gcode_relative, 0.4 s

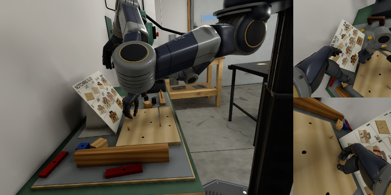R 552 67 50, 5 8 -100, 38 92 9, 19, tips 15 30 125, 24 64 126, 6 65 125, -10 40 65, -22 40 58. L 522 150 336, 0 0 -100, -94 34 0, 96, tips 15 12 123, 21 -106 124, 4 -106 125, -13 -107 122, -28 -104 102. Base. Camera 131 722 417, 41 -85 -33, -91 -40 -11

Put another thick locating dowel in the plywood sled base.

T1 G91 G1 X-3.0 Y-13.5 Z26.1 A0.0 B0.0 C0.0 S21.0
T1 M100 (index) 0.0 1.1 0.0
T1 M100 (middle) 0.0 1.1 0.0
T1 M100 (little) -0.2 -1.1 0.6
